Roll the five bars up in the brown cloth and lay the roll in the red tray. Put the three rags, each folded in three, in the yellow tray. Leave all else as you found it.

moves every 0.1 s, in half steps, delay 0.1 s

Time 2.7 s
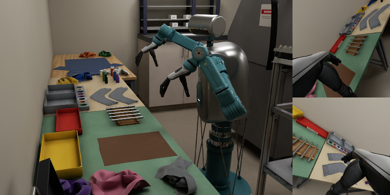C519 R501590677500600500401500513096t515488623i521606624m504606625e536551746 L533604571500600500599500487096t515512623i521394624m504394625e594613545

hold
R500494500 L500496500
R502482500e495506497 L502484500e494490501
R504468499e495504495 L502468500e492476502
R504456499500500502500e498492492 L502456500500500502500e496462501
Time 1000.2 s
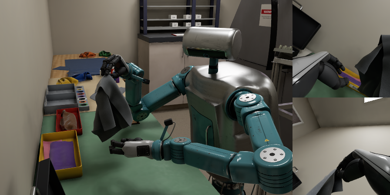C519 R464563496455531416485405473000t516543622i520556625m504553624e489629587 L475617473438518577578504562023t515472624i521434625m504434625e575600404

R498498500
L500500500502500500500
hold
L500500500500500500500
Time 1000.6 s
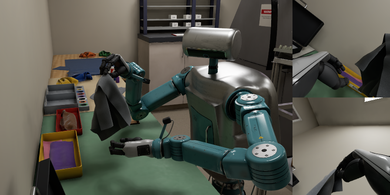C519 R463563496453531417484405473000t516543622i520556625m504553624e488628587 L474618474436517575576500565023t515472624i521434625m504434625e572599404

hold
hold
hold
hold
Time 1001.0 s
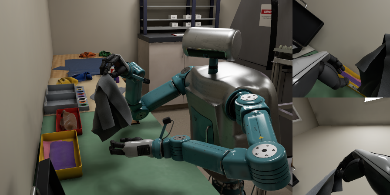C519 R463563496453531417484405473000t516543622i520556625m504553624e488628587 L474618474436517575576500565023t515472624i521434625m504434625e572599404

hold
hold
hold
hold
hold
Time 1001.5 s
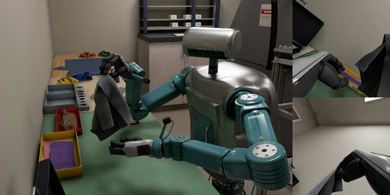C519 R463563496453531417484405473000t516543622i520556625m504553624e488628587 L474618474436517575576500565023t515472624i521434625m504434625e572599404

hold
hold
hold
hold
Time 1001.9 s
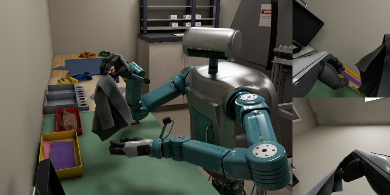C519 R463563496453531417484405473000t516543622i520556625m504553624e488628587 L474618474436517575576500565023t515472624i521434625m504434625e572599404

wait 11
L500500500501502498500
L500500502503506497500e500480498
L500498502508512492500e500462498
L500496502511518487500e503456497
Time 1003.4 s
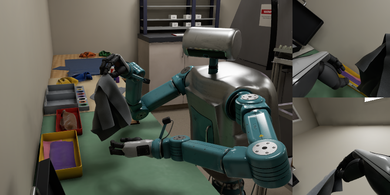C519 R463563496453531417484405473000t516543622i520556625m504553624e488628587 L474618474439517577578497562023t515472624i521434625m504434625e572597404

L502498501515522484500
L502498501517524484500
L503498503519526483500
L503496503518528481500
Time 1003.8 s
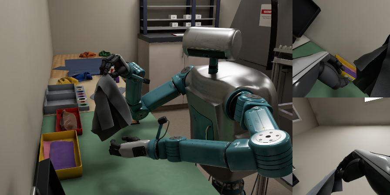C519 R463563496453531417484405473000t516543622i520556625m504553624e488628587 L475617475454513588586481547023t515472624i521434625m504434625e573590403

L503498503516526482500
L501498504516526482500
L501498504516526482500e488518503
L501498504517526484500
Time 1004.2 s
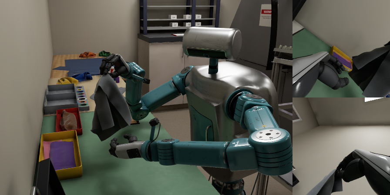C519 R463563496453531417484405473000t516543622i520556625m504553624e488628587 L476616477474506596590464526023t515472624i521434625m504434625e573589404

L503500505518526481500
L502498508518526481500
L497496513519526483500e467526510
L496494517519526483500e465528510
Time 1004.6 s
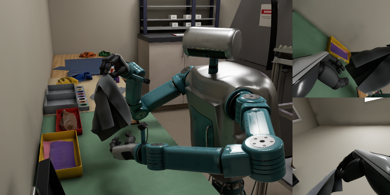C519 R463563496453531417484405473000t516543622i520556625m504553624e488628587 L477615478494495600587450503023t515472624i521434625m504434625e569593404

L494494520517526484500e460528514
L493494522517526484500e457528519
L493492522519526483500e454528521
L495492522519526483500e454528523
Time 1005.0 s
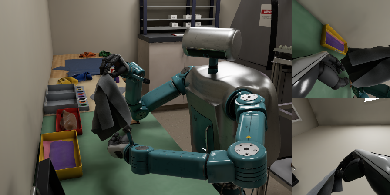C519 R463562496453531417484405473000t516543622i520556625m504553624e488628587 L477613482512482598578441480023t515472624i521434625m504434625e561600407

L495496522517524484500e457528525
L494496520513520485500e462526523
L497496513510514489500e474522519
L498498507505508495500e486516512
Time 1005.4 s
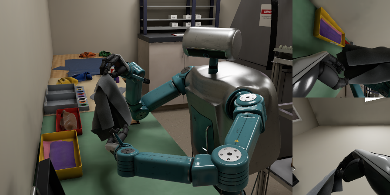C519 R463563496453531417484405473000t516543622i520556625m504553624e488628587 L476612487525469592566436461023t515472624i521434625m504434625e552605412

hold
hold
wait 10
L500500502
L501498504
